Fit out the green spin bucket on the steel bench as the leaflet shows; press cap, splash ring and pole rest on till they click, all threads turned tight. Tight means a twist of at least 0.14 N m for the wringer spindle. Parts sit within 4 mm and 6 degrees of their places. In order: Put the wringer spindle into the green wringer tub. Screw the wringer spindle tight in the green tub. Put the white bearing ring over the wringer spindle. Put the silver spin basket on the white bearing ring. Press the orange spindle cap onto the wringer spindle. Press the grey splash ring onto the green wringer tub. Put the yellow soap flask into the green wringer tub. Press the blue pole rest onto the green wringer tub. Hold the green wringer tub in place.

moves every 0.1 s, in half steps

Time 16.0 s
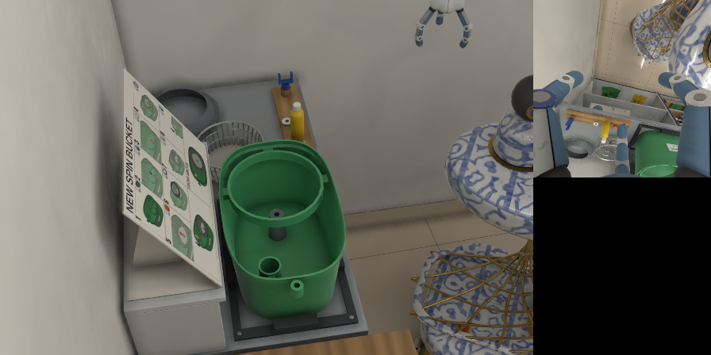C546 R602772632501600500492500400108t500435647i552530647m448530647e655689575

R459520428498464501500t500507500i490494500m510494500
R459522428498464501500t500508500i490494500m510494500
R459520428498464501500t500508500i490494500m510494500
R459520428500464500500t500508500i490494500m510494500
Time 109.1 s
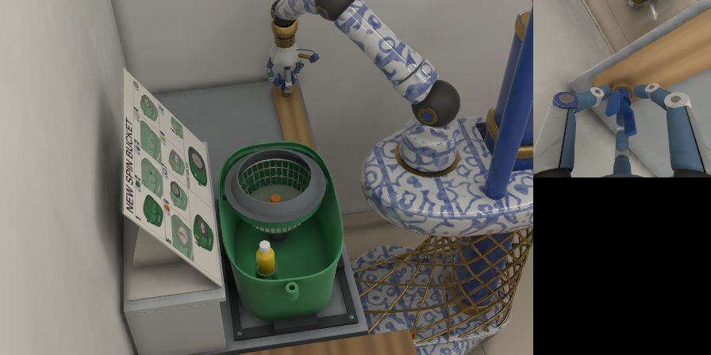C546 R502834667500600500421500438033t500476647i522513647m479512647e531725607

hold
Rt500509496i488493494m512493494
Rt500501500i499499500m502499500
R500496500t500505498i494496497m506497497
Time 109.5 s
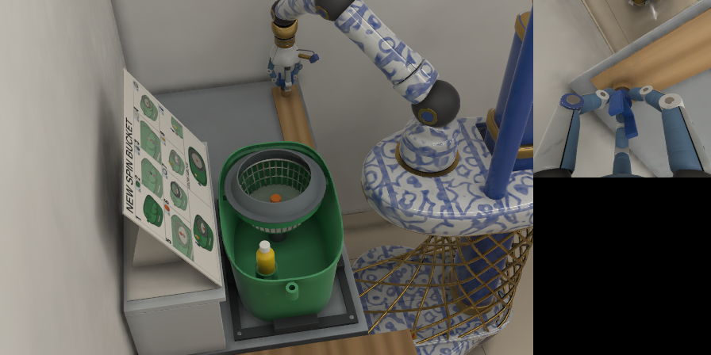C546 R502834667500600500422500438022t500482646i517510646m484509646e531725607

R500480500t500519491i477487486m522488486
R499464496t500531480i463479469m536479469
R501456474t500533476i460477462m539478463
R501454450t500532477i461477463m538479465
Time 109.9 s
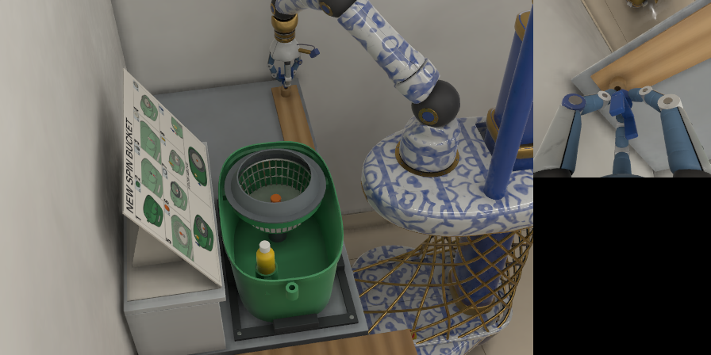C546 R502826664500600500421500438017t500485645i515509645m486508644e533720604

R501450426t500531478i462477464e516450437
R501450411
R501452404i461476463
R501454401499502498500
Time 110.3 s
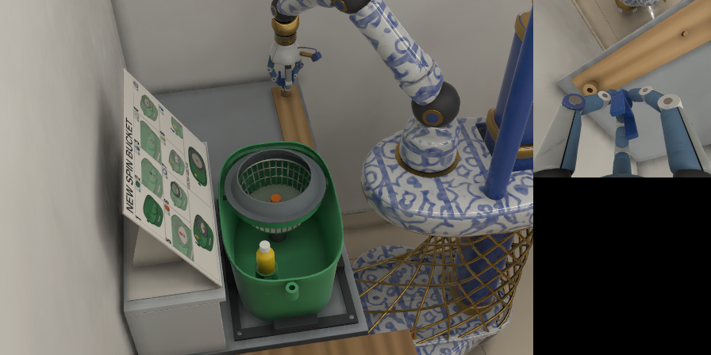C546 R502816644500600500421500438017t500485645i515509645m486508644e539709590

R501454401
R500454400
R500454400
R501454401
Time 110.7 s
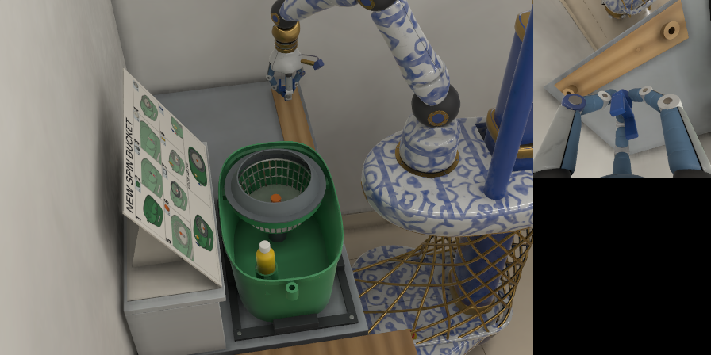C546 R502806623500600501421500439017t500485645i515509645m486508644e550699577

R503456400
R501456398
R500456400497502500500
R500454400
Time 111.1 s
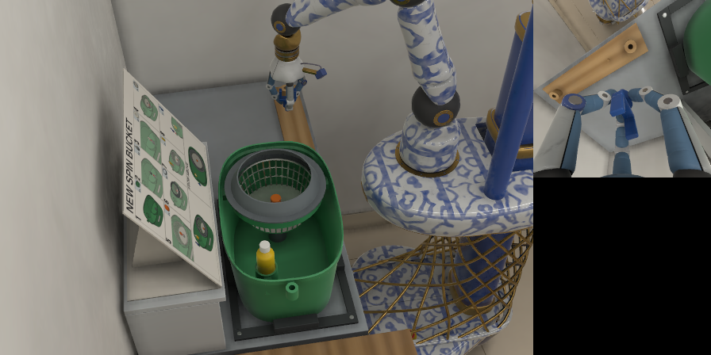C546 R503796601500600500421500439017t500485645i515509645m486508644e564693570

R501454398
R501456398
R500456400
R500456400
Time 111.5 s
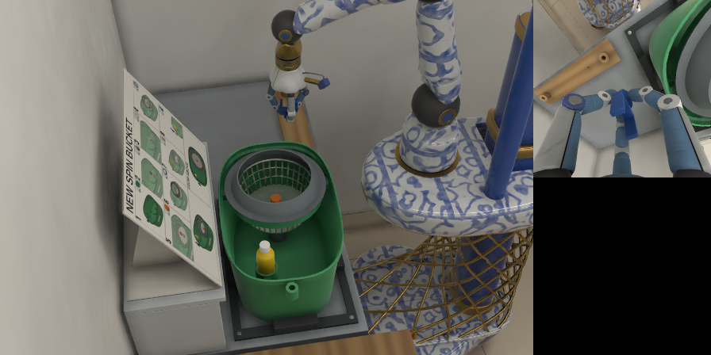C546 R503786579500600501421500439017t500485645i515509645m486508644e576690569

R501456398
R501456398
R500458400
R499460398497502500500
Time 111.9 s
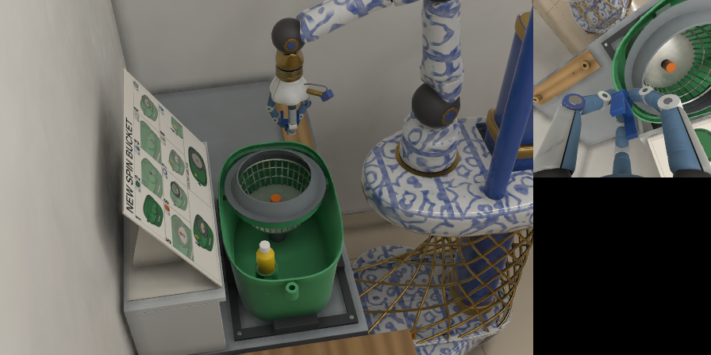C546 R503777557500600501420500439017t500485645i515509645m486508644e580689568

R499468395
R501476394
R500482392i462476463m538480465
R498486394
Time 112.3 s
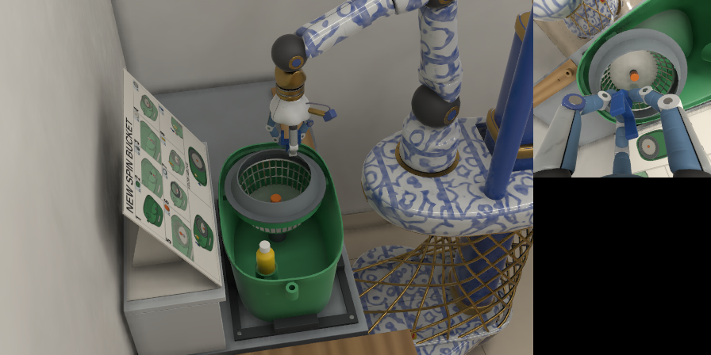C546 R503772534500600501420500440017t500485645i515509645m486508644e577690564

R497488392
R497490392
R498494391e471514449
R498494394
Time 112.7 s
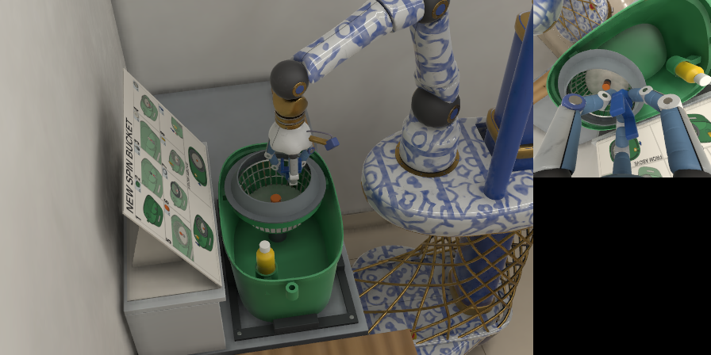C546 R503770510500600501420500440017t500485645i515509645m486508644e571692554

R497496392
R498498394
R498502391497502500500
R497504392
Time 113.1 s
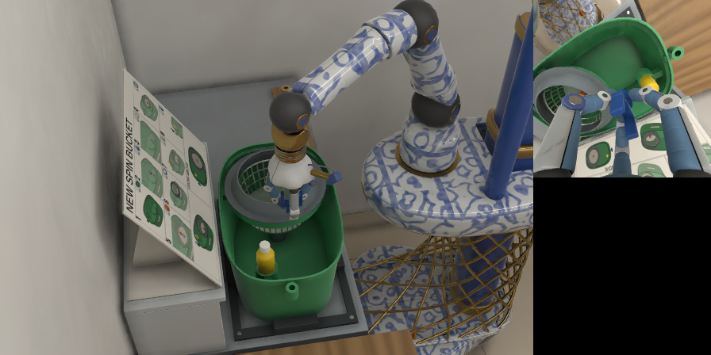C546 R502770486500600501419501441017t500485645i515509645m486508644e564698541

R496508395
R496514395
R498526401
R498534411i461476462m539481465
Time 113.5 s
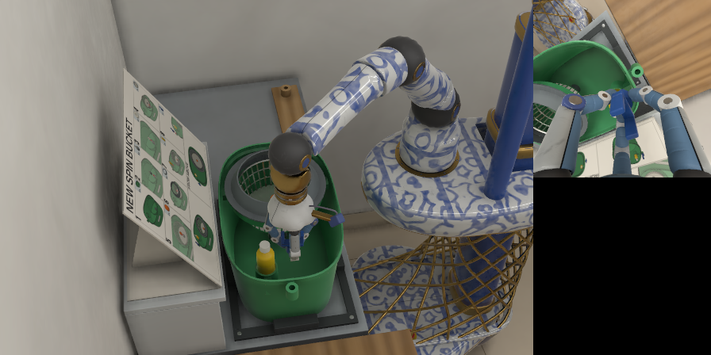C546 R502774463500600501419501441017t500485645i515509645m486508644e556709526

R497538441
R497536468
R499522488
hold
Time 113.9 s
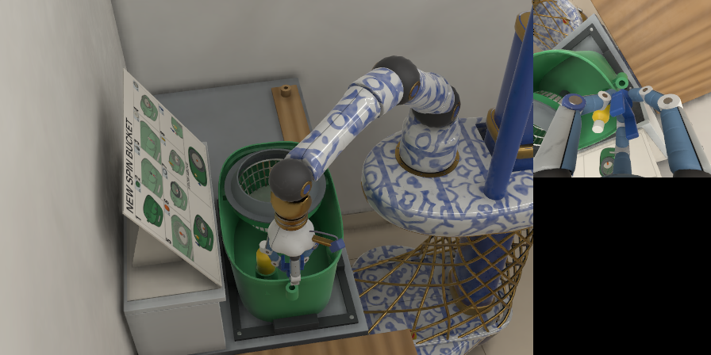C546 R502780457500600500419500441017t500485645i515509645m486508644e553715519

hold
hold
hold
R498510504496496498500
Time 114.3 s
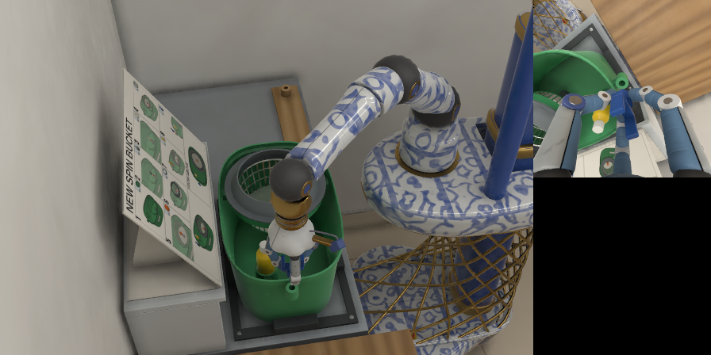C546 R502780457500600499420500441017t500485645i515509645m486508644e554715520

R498524504492492496500
R498532504
R500534503496496498500
R501528502
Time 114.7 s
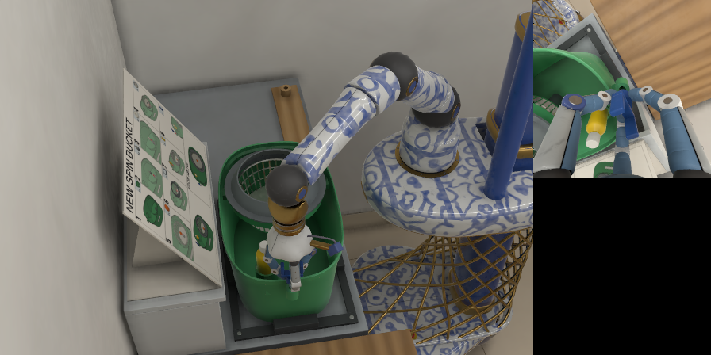C546 R501788457503600495422499437017t500485645i515509645m486508644e553714521

R500520503
R500518500
R500516500
R500514500
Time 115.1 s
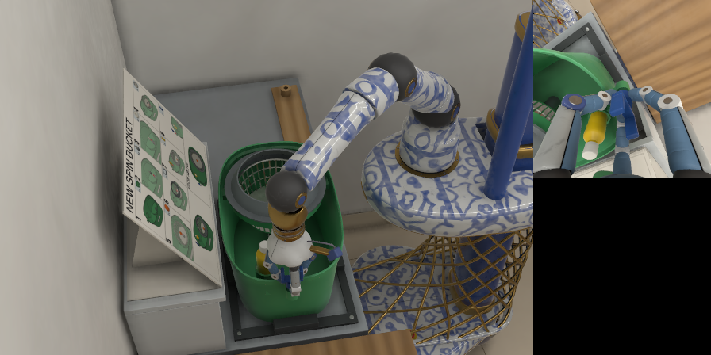C546 R501792457503600495422499437017t500485645i515509645m486508644e552715521

R500514500
R500516500
R501516502
R500522500
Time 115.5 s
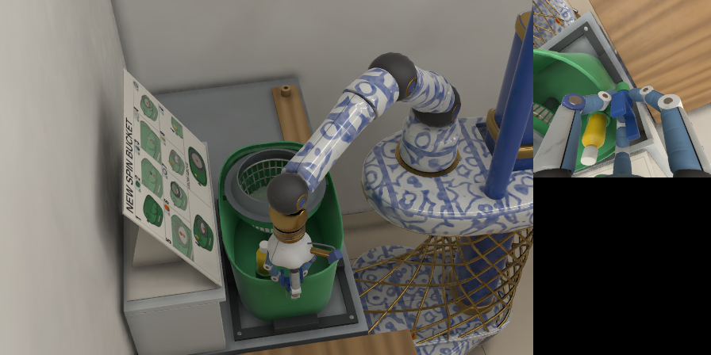C546 R501793457502600495422498437016t500486644i515510645m487509644e552715521

R500528500i461477463m537477464
hold
hold
R500518500
R500510500
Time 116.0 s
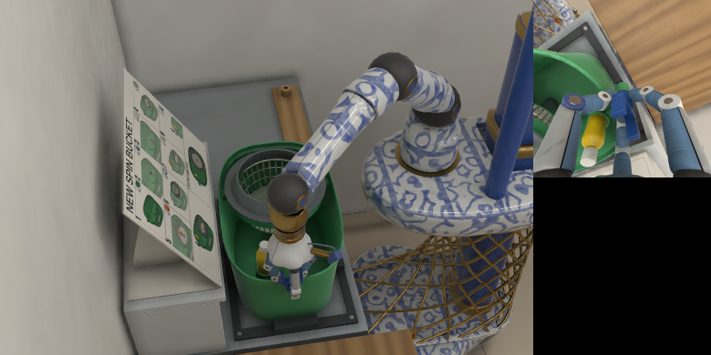C546 R501793457502600494422498437016t500486644i515510645m486508644e552715521

R500502500
R501496502
R501496502
hold
hold
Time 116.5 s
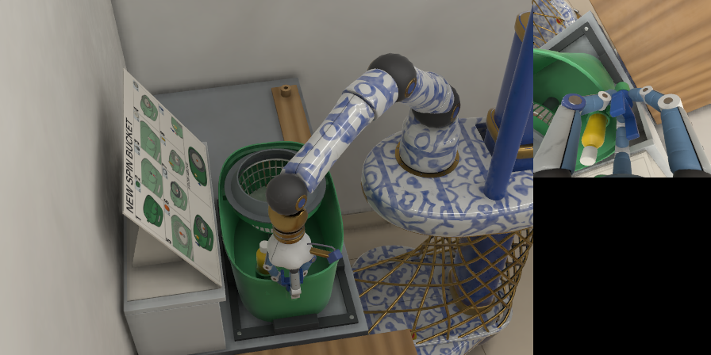C546 R501793457503600495422499437016t500485644i515509645m486508644e552715521

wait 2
Rt500517491i477486486m522487486
Rt500501500i499500500m501500500
Rt500499500i501500500m499500500
Rt500499499i501500499m499500499
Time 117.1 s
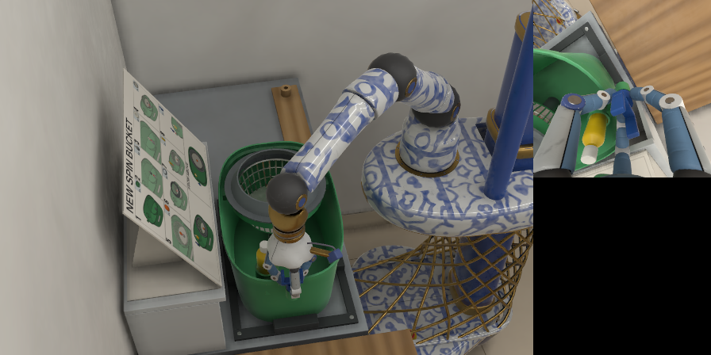C546 R501793458503600495422499437022t500483645i518511646m484510645e552715521

Rt500498499i500500499m499500499
Rt500498499i501501499m499501499
Rt500490501i507504500m492505501
Rt500488502i511506501m489506502
Rt500490502i508504501
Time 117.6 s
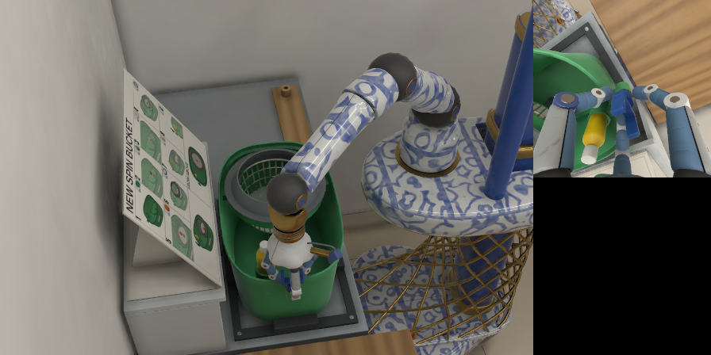C546 R501793458503600495422499437036t500475645i523514646m478513646e552715521

Rt500494501
hold
Rt500497500
Rm498500500
Rt500498501
Rm497501501
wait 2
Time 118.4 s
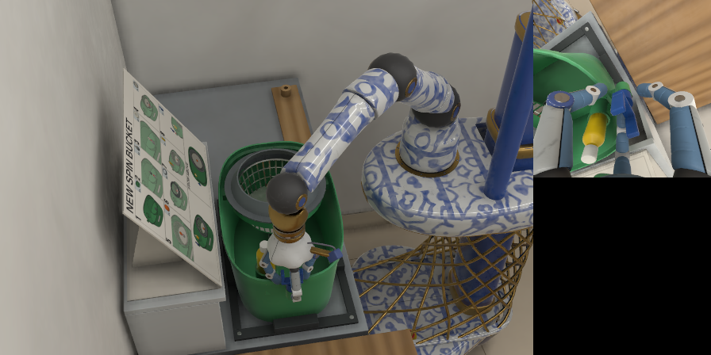C546 R501792458503600495422499437047t500468647i527516646m473516646e552715521

R500482500t500492500i506503500m492503500
R500462500t500485500i510506500m485507500
R500440500t500484500i514508501m485508500
R506426501t500484500i516509501m486509500
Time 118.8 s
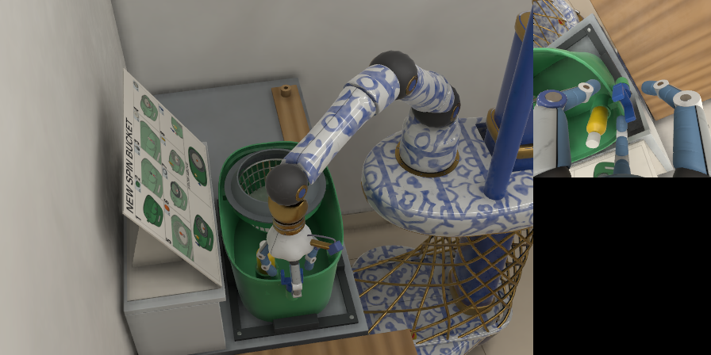C546 R501785458503600495422499437071t500455647i535521647m462522647e553714522

R528424505503500500500t500485500i516509500m486508500e526480506
R555428508t500484500i517509500m485509500
R576444510504500502500t500483499i516509499m485509499
R587462512t500484500i517510500m484509500
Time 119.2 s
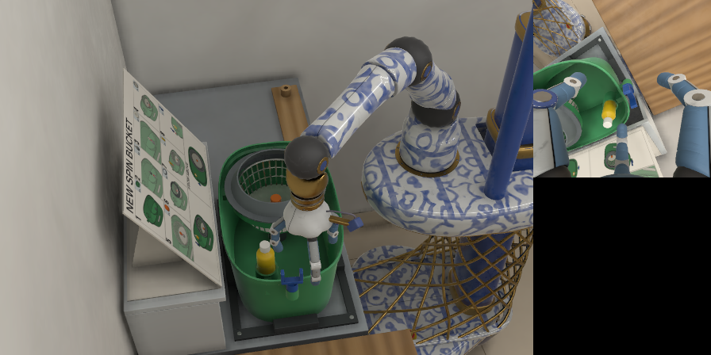C546 R512770459501600497422499437112t500436647i555532647m444532647e561707525

R594478512503500500500t500482499i516509499m485509499
R597488512503500500500t500487500
R595496513504500499500
R589502511504500499500t500499500i501501500
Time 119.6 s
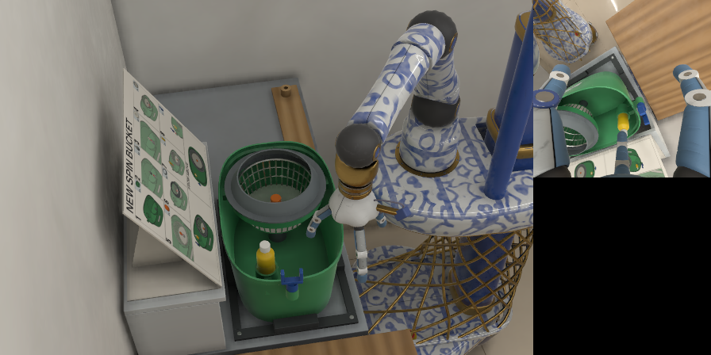C546 R533767462500600499422499437142t500417647i571541646m430541646e572699534

R567504509
R546504506
R522502504
R506500501
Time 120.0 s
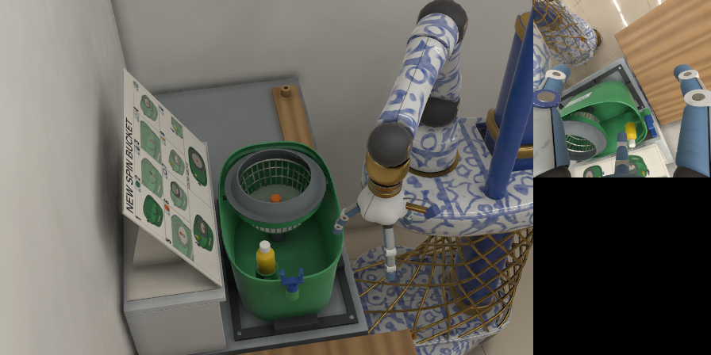C546 R543768463500600500422500437142t500418646i571541646m429541646e577696537

R500500500
hold
hold
hold
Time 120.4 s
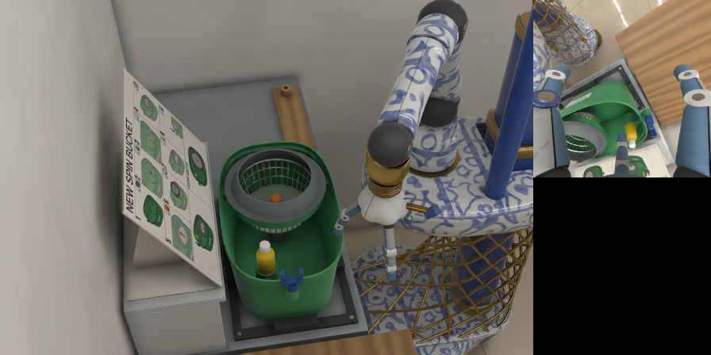C546 R544768463500600500422500437142t500418646i571541646m429541646e577696537

hold
hold
hold
hold
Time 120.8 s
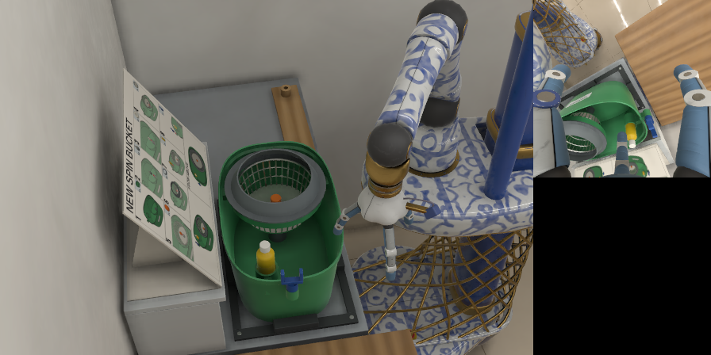C546 R543768463500600500422500437142t500418646i571541646m429541646e576696537

done
